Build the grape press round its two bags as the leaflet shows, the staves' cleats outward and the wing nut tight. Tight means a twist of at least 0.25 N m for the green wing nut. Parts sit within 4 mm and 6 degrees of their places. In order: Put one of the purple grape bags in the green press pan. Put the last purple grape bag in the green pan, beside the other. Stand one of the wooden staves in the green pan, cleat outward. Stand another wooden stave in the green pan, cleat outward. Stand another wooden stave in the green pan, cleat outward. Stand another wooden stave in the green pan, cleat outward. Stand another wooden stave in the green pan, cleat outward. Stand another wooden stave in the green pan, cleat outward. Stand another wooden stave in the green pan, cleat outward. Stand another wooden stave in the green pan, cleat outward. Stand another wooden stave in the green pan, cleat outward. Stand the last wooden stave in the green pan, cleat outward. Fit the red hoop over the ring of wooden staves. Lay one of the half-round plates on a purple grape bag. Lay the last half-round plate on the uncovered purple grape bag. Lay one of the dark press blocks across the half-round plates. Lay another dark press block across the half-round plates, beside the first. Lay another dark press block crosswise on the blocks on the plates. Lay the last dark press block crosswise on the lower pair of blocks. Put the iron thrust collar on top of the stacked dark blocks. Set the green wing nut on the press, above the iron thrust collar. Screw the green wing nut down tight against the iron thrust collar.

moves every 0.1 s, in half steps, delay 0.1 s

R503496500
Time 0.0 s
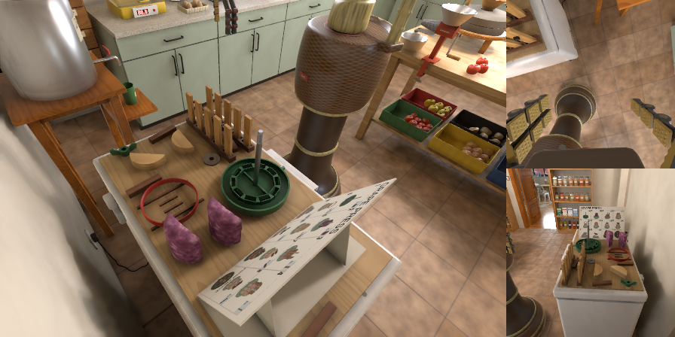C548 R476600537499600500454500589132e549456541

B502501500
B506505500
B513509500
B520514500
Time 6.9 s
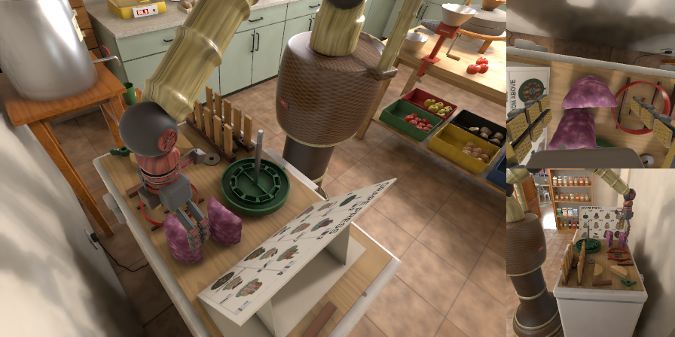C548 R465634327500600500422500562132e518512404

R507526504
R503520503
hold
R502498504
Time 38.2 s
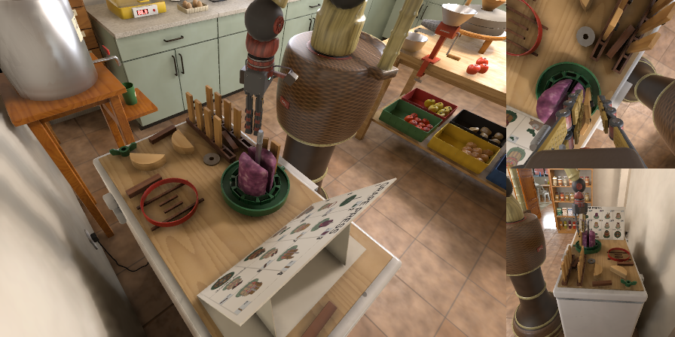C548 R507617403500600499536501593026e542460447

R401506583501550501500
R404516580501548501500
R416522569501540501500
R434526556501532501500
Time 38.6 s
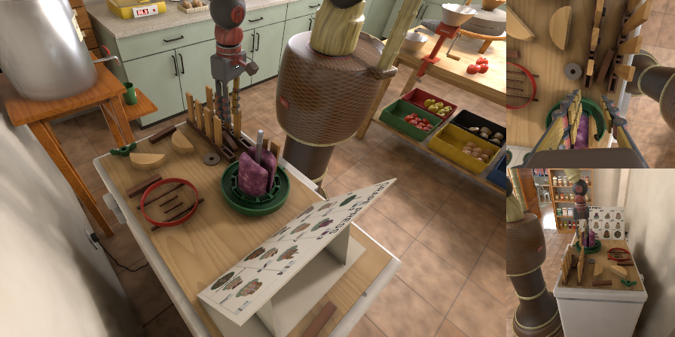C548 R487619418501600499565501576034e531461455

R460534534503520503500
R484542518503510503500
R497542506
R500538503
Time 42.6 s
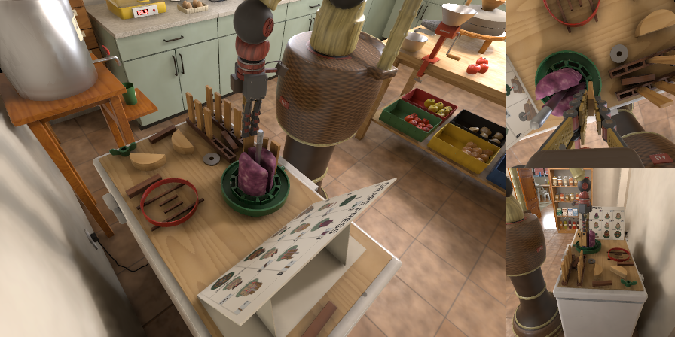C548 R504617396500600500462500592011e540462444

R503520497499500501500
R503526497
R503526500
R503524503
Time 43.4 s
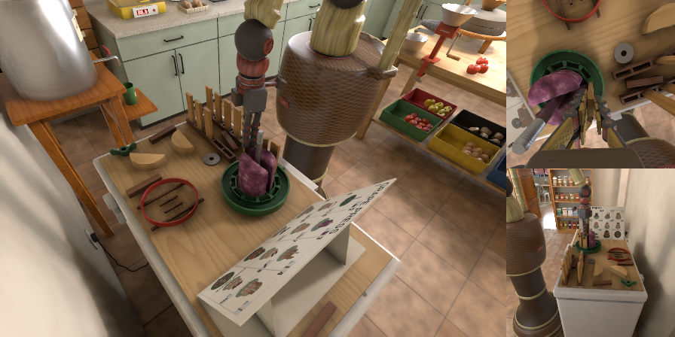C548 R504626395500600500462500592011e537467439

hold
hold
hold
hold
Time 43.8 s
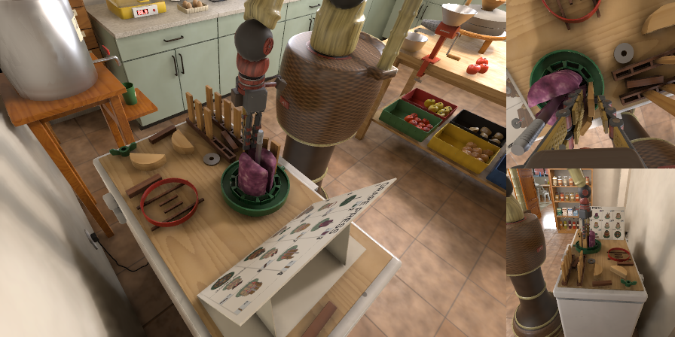C548 R504626395500600500462500592026e537467439

R500478503
R502462504
R499454510499506501500
R497464524500516500508
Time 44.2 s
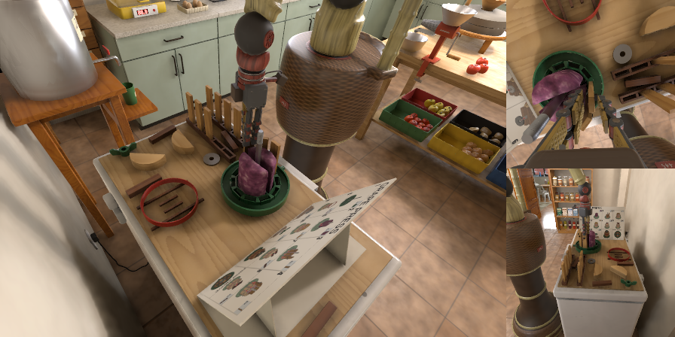C548 R504621395500600500462500592026e539465441

R488468551500540500500
R479474581500562500500
R473478608500582500500
R472488624500594500500
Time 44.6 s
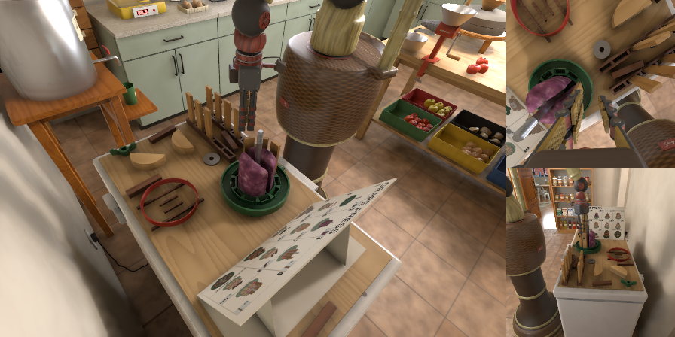C548 R501616407499600499493501600031e540460449

R473506628500600500500
R476524623503598500500
R480532604503586500500
R484534578503568500500
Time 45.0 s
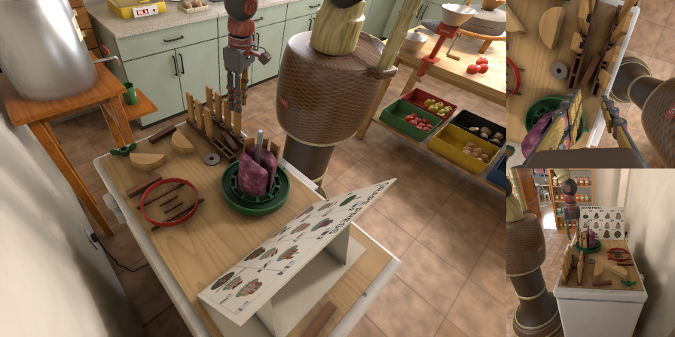C548 R495618431500600499557501582034e538457461

R490536548501540501500
R498542526501518501500
R500544508
R502540504
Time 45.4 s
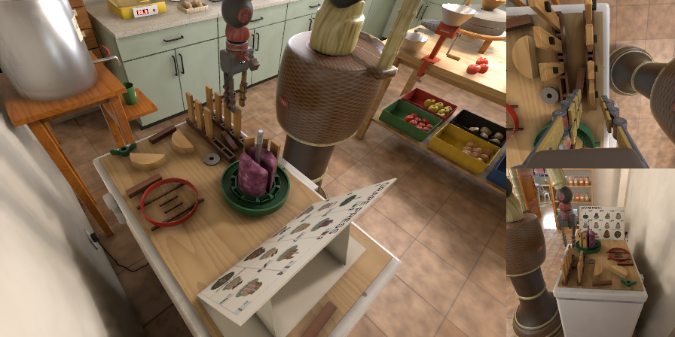C548 R493626440500600499576500565034e531461463

R501524501501500501500
hold
hold
hold
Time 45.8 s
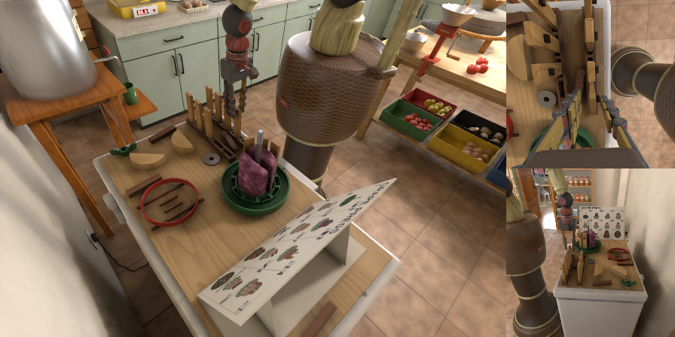C548 R493631440500600500576500565034e527465460

R502498504
hold
hold
R502498504
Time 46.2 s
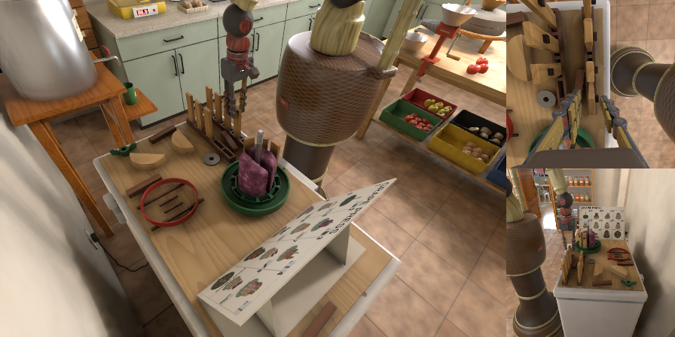C548 R493631440499600500576500565034e527465460

R502498504
hold
hold
R500496503499500499483
R502496504499502499466
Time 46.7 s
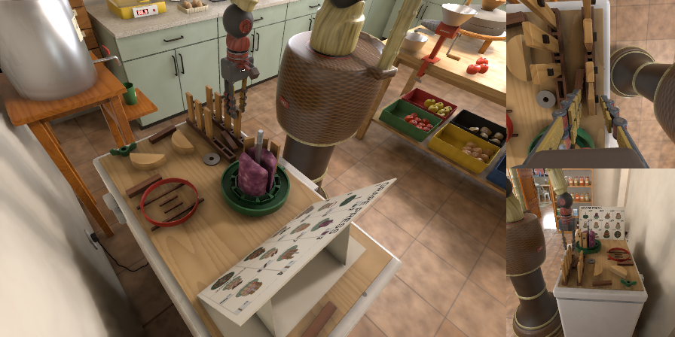C548 R493631440499600500576500565034e527465460

hold
R502498504
hold
hold
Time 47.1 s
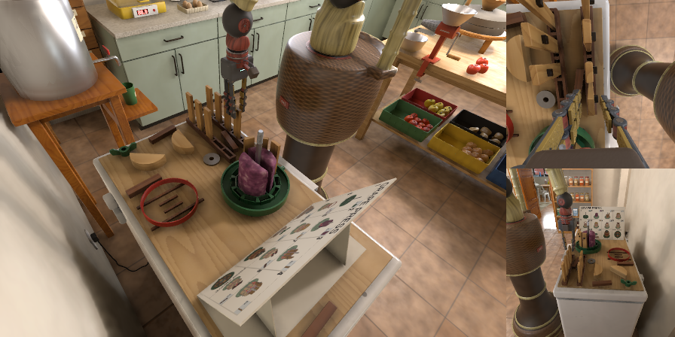C548 R493631440500600500577500564032e527465461

hold
hold
hold
hold
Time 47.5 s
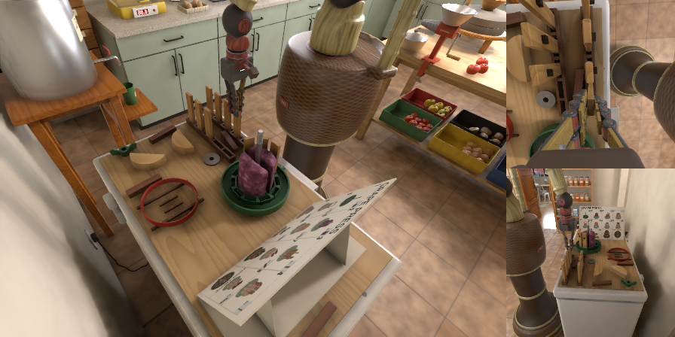C548 R493631440500600500577500564011e527465461

hold
R500494503
R500478503
R500460503500498500500
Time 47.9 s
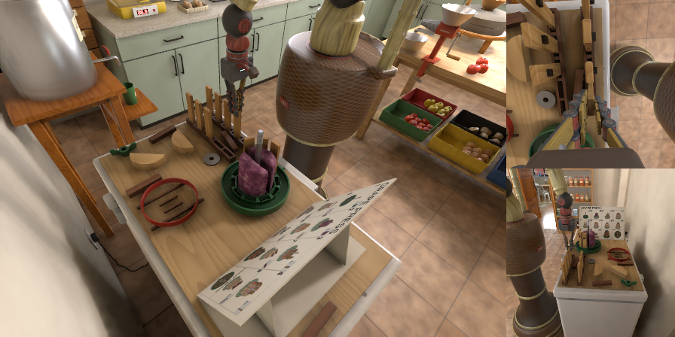C548 R493631440500600500577500564011e528464461

R501454496500492500500
R501458484500482500500
R497462459500458500500
R495464432500434500500
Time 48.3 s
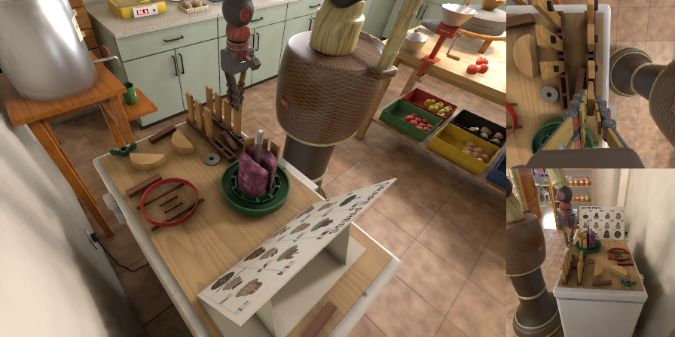C548 R494624439500600500573500569011e532460463

R494464410501412499500
R495462400500400497500
R492460394499394499500
R494464396497394497500
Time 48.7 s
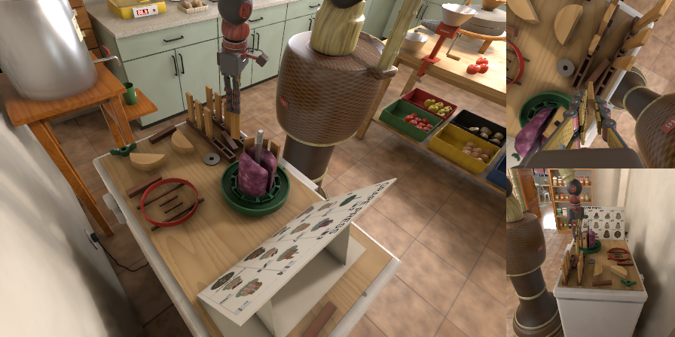C548 R492616419500600501516499599011e536459455

R499472398497394497500
R505482401497396497500
R514502412497400500500
R520520426497408500500
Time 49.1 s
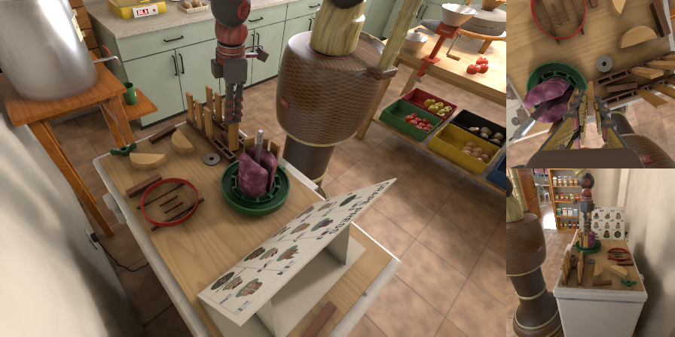C548 R492611401501600501453499588011e537460448

R522528453497432500500
R516524474497456500500
R508512491497480500500
hold
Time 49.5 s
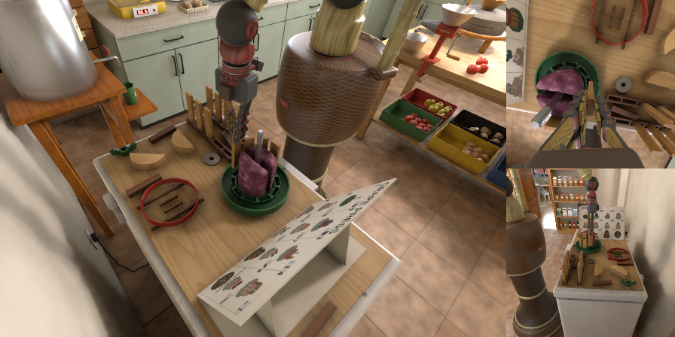C548 R495616389500600501416499555011e537465440

hold
hold
hold
R504508501
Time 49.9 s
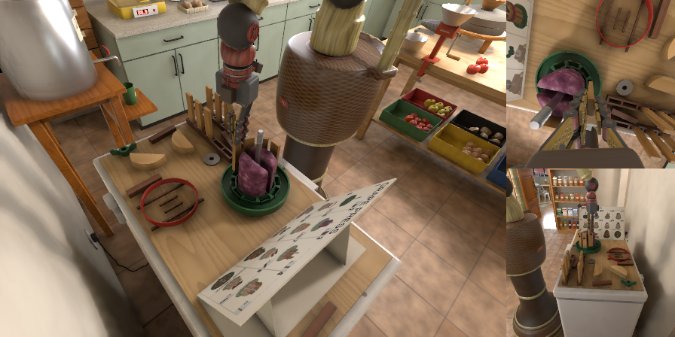C548 R496617388500600500415500553011e537465440

R506518500499500499500
R504526501
R501526501
R502526504
